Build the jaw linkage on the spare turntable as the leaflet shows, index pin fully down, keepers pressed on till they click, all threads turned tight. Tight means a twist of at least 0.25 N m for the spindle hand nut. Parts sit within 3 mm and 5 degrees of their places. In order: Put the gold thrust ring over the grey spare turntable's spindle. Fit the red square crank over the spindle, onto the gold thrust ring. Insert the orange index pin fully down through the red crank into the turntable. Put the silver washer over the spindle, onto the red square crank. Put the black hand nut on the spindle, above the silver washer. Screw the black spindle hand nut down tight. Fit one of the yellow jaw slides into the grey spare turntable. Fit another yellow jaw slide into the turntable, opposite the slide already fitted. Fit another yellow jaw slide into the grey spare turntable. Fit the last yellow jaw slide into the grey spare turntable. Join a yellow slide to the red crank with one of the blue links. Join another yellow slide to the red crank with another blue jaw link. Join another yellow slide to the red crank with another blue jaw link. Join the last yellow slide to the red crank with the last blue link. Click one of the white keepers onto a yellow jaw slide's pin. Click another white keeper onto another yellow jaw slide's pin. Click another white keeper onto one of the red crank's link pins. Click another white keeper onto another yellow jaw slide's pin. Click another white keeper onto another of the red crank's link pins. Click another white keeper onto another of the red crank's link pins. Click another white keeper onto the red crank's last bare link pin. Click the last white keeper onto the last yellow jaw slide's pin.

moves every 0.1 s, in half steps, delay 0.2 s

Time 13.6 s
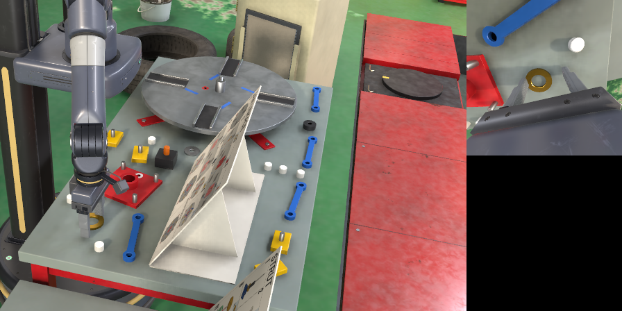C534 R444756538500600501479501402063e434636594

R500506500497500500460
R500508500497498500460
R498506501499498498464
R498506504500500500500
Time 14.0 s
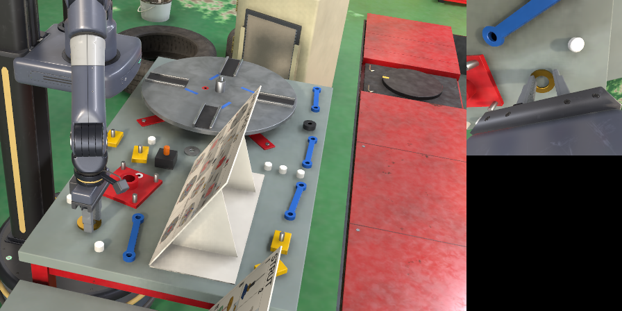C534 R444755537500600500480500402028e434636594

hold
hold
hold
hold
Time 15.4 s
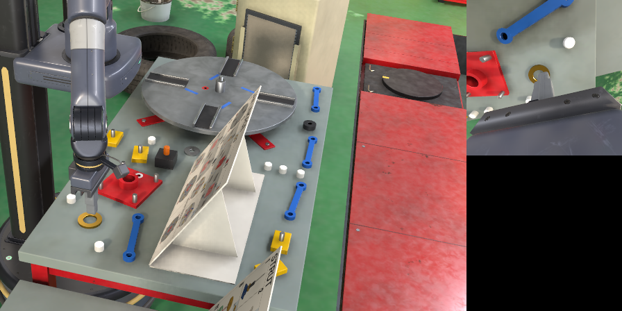C534 R444745538500600500480500402000e434628597

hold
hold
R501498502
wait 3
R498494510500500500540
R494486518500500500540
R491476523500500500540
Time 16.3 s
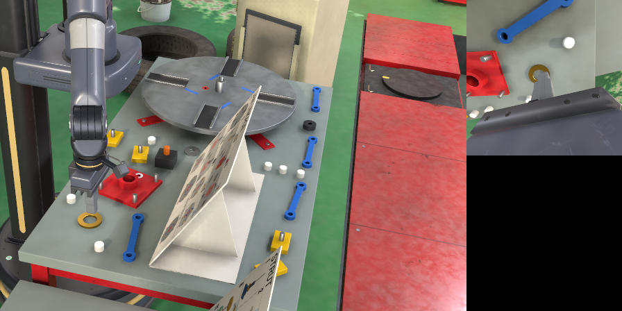C534 R444745539500600500480500402006e434628598

R492474525500498500540
R491482518500498500540
R492496509500500500540
R495500504500500500535
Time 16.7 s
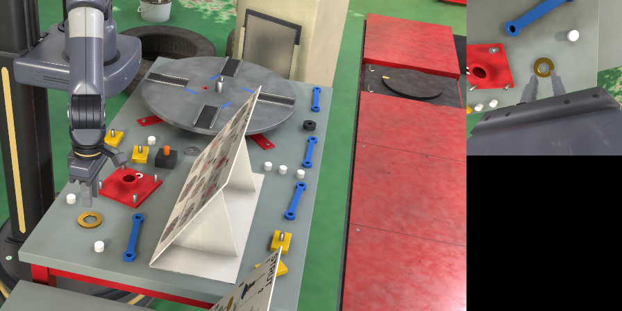C534 R442741543500600500481500402037e432622601

hold
hold
hold
hold
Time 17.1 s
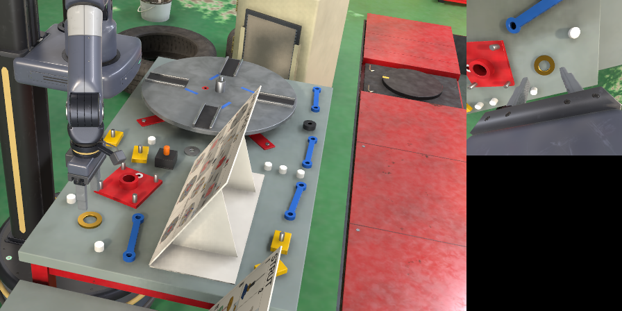C534 R441741543500600500481500402072e432622601

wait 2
R500510500
R500526500
R498544501
R500554503498502501500
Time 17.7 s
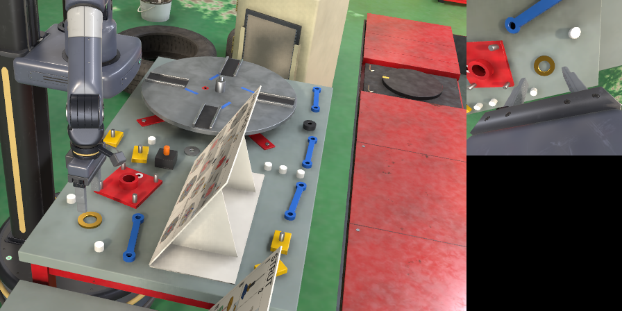C534 R442743543500600500481500402072e432624600

R500552503
R501542502
R498528501
R498516501
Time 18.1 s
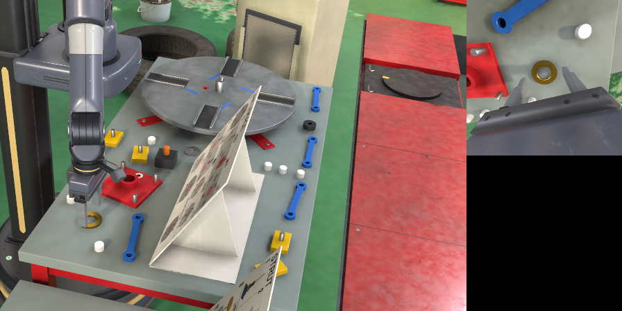C534 R442754543500600500480500402072e433631596

R500506503
R501500502
hold
R500498500500500500460
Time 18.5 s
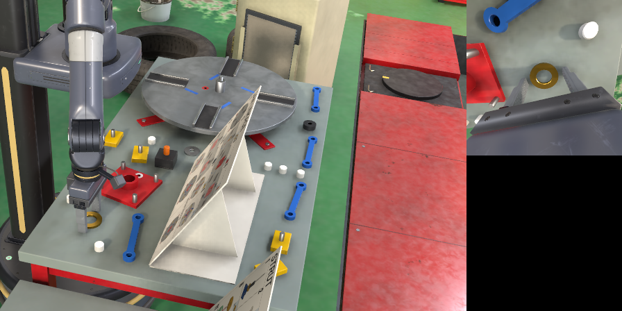C534 R441757543500600500480500402072e433633595

R500500503500500500460
R500500503500500500460
R500498503500500500460
R500498500500500500460
R500498500500500500490
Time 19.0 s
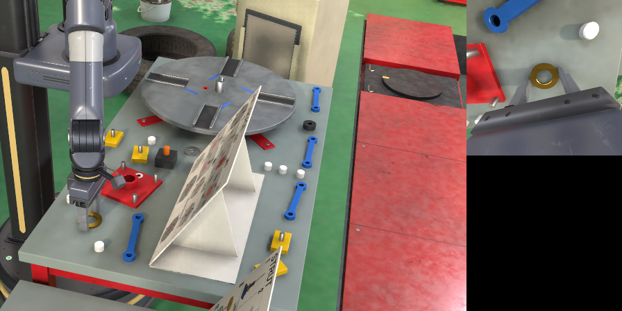C534 R441757543500600500480500402054e433633595

R498496501500500500490
R500484503500500500490
R501470502
R501456502
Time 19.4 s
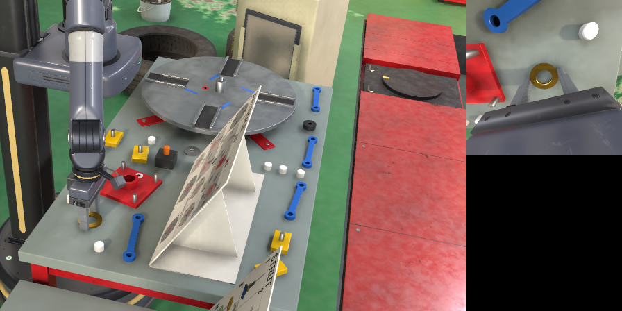C534 R441756543500600500480500402054e433632595

R500452503
R498458501
R500476500
R501488502
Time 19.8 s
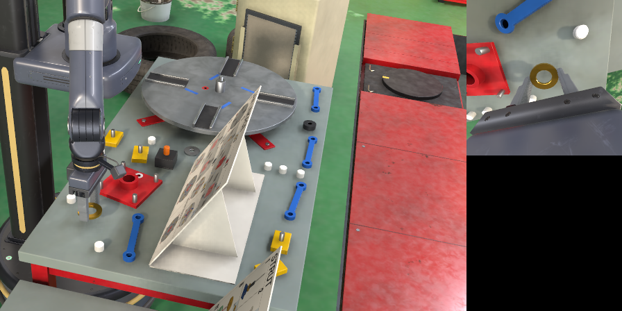C534 R441747543500600500480500402054e433626599

hold
hold
hold
R503492513
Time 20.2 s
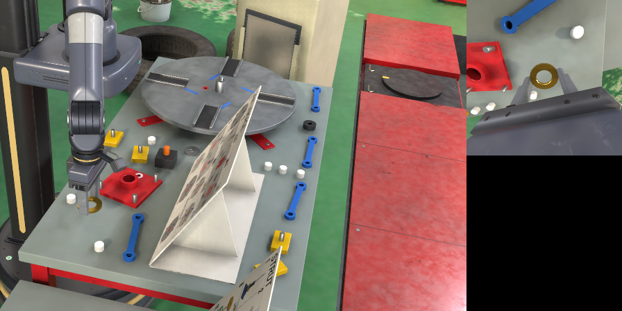C534 R442745543500600500480500402054e433625599

R508486532
R518484563500498500500
R528486591500496500500
R536488610500494500500
R541490619500494500500
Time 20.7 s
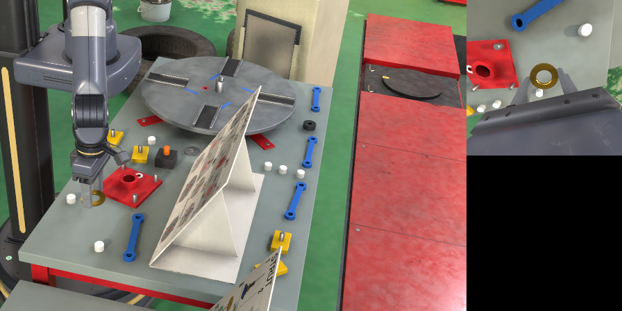C534 R444743552500600500481500402054e435617605

R544490622500494500500
R547490620502492499500
R551490619502490499500
R553490617502490499500
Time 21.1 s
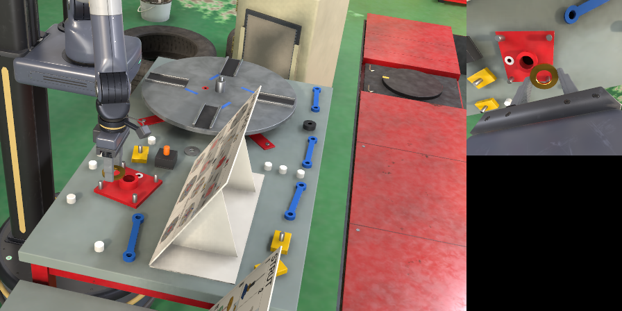C534 R453741577500600499486499401054e442607616

R555488618503492500500
R557488613503492500500
R559488612500490500500
R561486615500488500500
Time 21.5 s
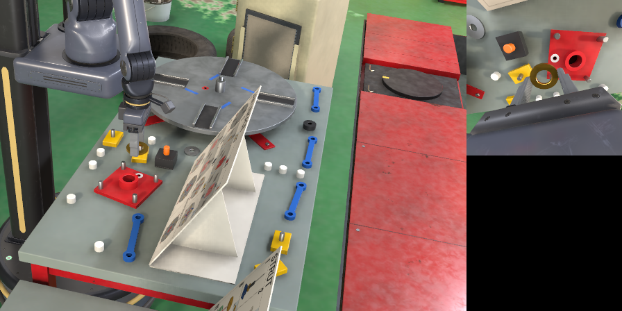C534 R465739602499600499492499400054e451601629

R562484612502488499500
R562484610502490499500
R560482611502490499500
R559482612502490499500
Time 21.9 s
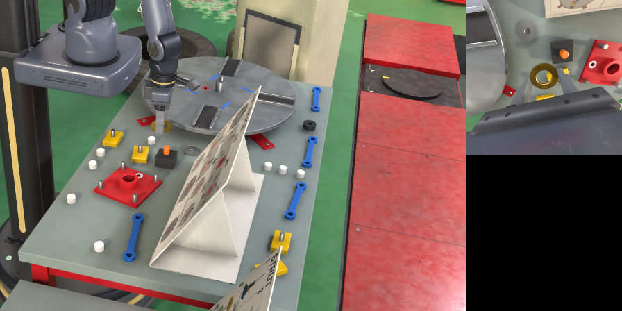C534 R478736627499600499501499400054e460597645

R560478614502492499500
R557476613503492500500
R557476613504492499500
R556476615503492497500
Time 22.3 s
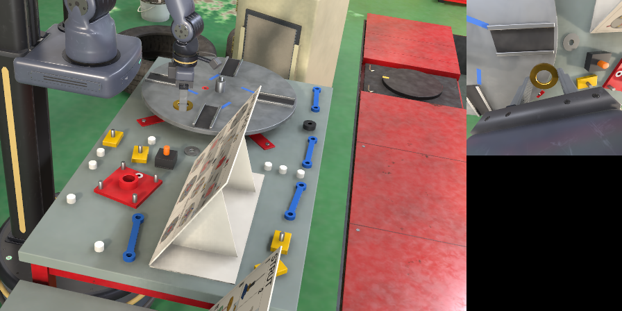C534 R491732651499600498507498400054e464594663

R556474615502492499500
R556476615503492500500
R552480605
R548486590502498499500
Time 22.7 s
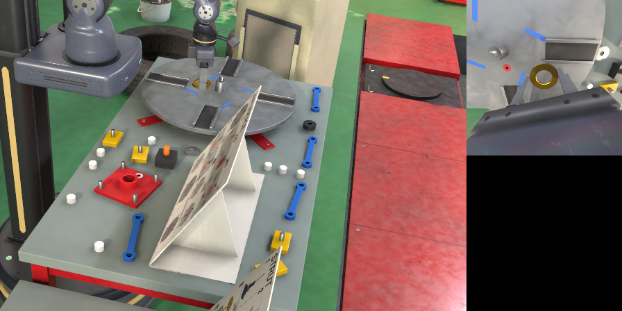C534 R502727675500600499513499401054e465594677

R539498563500498500500
R531510537
R518514516
R507514505
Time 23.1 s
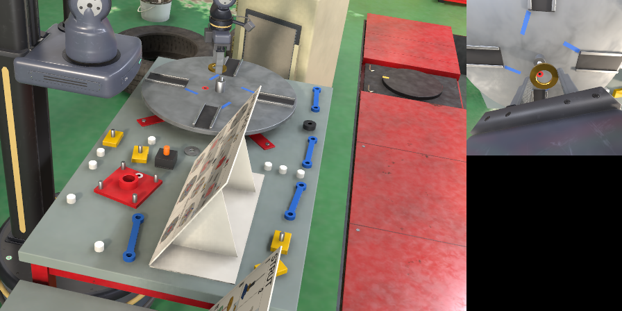C534 R512726692500600499515499401054e468597685

R500508500
hold
hold
hold
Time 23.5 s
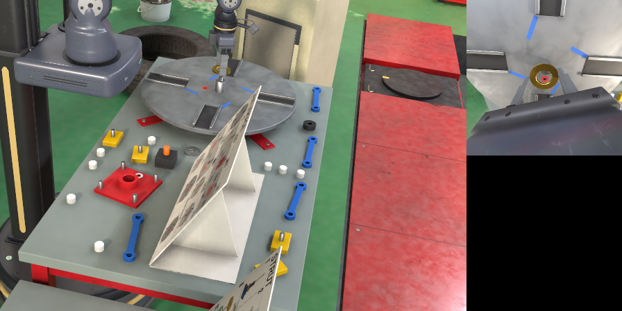C534 R513728694500600499515499401054e470598686

hold
R499498496
R498500494
hold
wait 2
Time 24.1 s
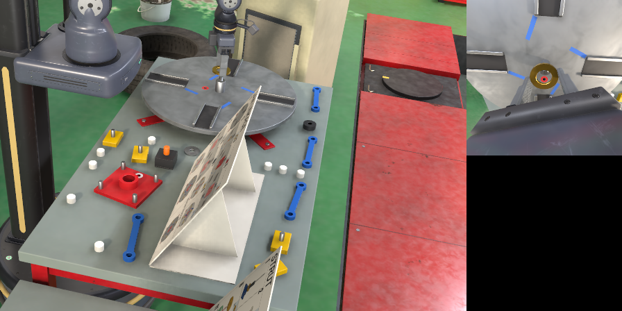C534 R513729693500600499515499401054e471598685

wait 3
R499500498
R499504498
R499508498
R499508496
R499508496
R499510498
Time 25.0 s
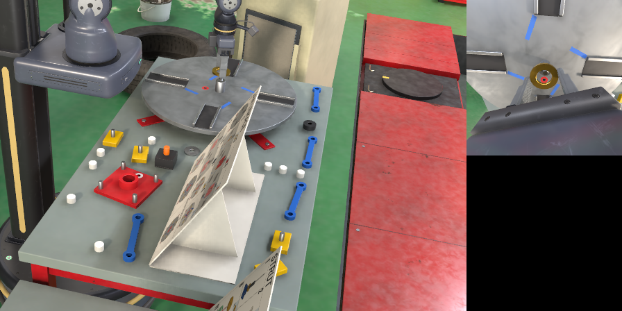C534 R513730693500600499515499401054e472599686

R499510498
R500508497
R499508496
R497508497
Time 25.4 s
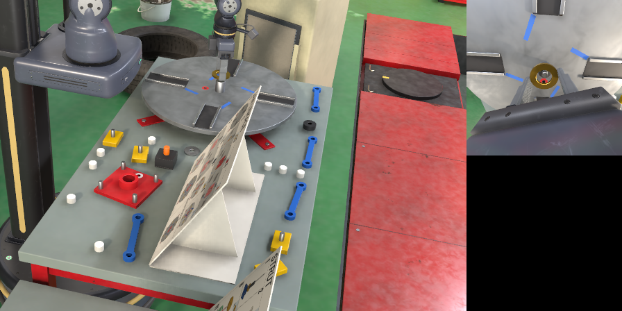C534 R513732693500600499515499401054e474600686

R499508498
R499508498
R499508498
R499508498
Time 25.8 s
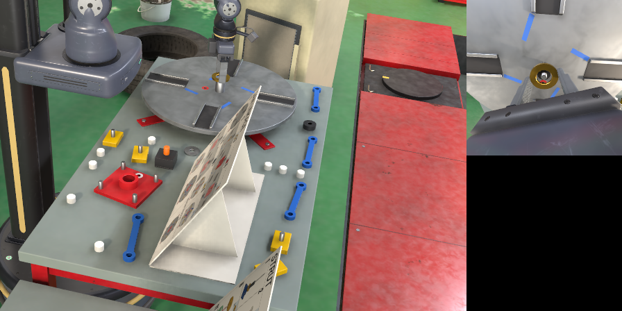C534 R513734692500600499515499401054e475602686

R499506498
R499508498
R499510498
R499510498
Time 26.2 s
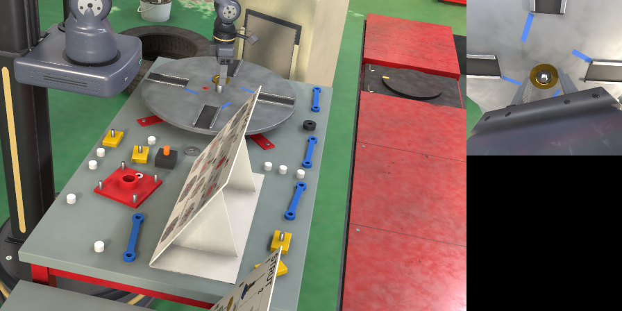C534 R514736692500600499515499401054e477603686

R499508498
R497510500
R497510500
R499510498
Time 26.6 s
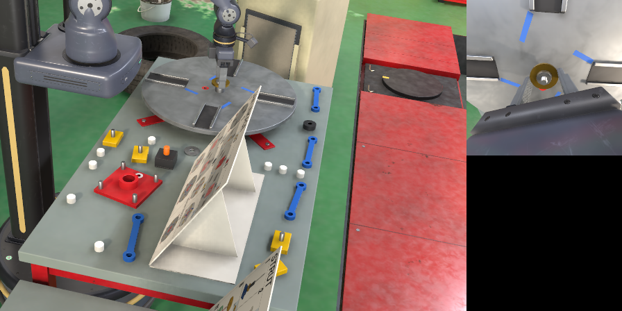C534 R514739692500600499515499401054e479604686

R499510498
R499510498
R499510498
R499510498
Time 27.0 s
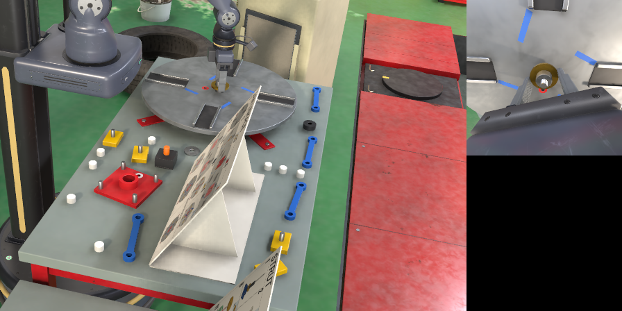C534 R513741692500600499515499401054e481606687

R499510498
R499508498
R499506498
R499504498
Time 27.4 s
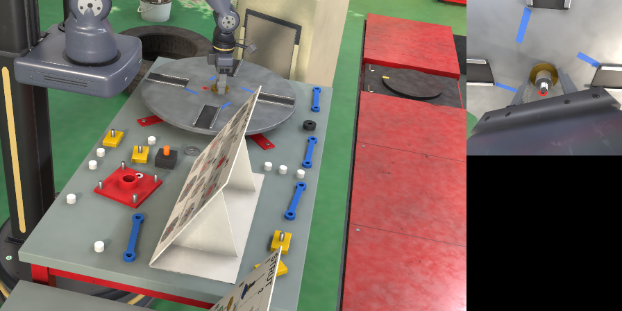C534 R514744692500600499515499401054e482608687

R497502500500500500511
hold
hold
hold
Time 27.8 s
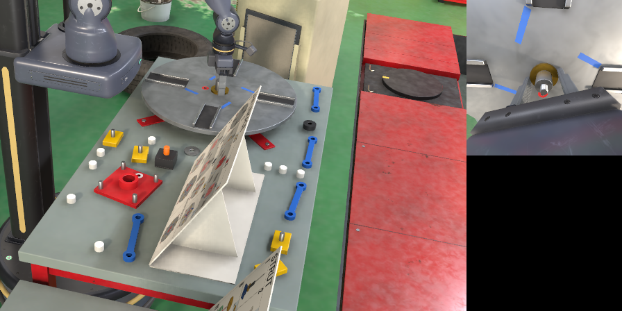C534 R514745692500600499515499401059e483608687

R499498498
hold
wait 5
R498488501
R498474501
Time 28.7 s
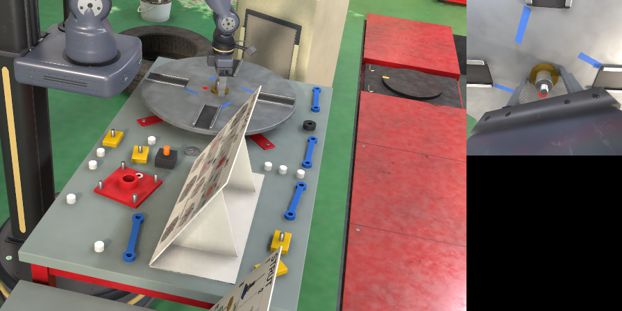C534 R514745692500600499515499401065e483608687

R497456505
R494442505
R489438480500502500500
R482444447500504500500
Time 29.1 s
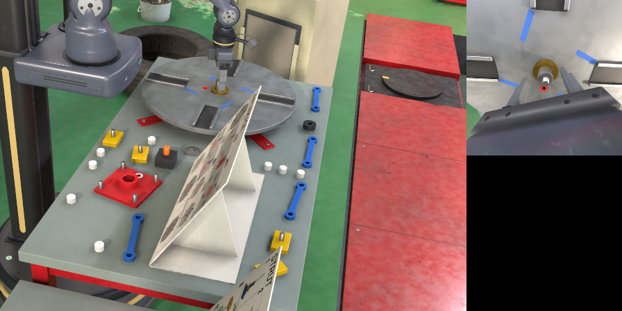C534 R513736693500600499515499401065e476602687

R474462412500506500500
R468478389500508500500
R463496380500508500500
R459508381500510500500
